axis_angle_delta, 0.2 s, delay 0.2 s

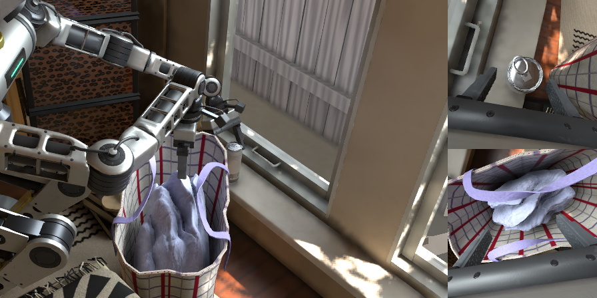R 463 48 534, 0 0 -100, 0 -100 0, 110. L 580 347 327, 38 -36 -85, -68 -73 1, 84. Camera 534 -1031 1418, 1 79 -62, 100 4 8

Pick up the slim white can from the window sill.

right position: 0.0 0.0 0.0
left position: 0.8 -0.7 -1.8; rotation: 0.68 -0.50 0.53 0.3
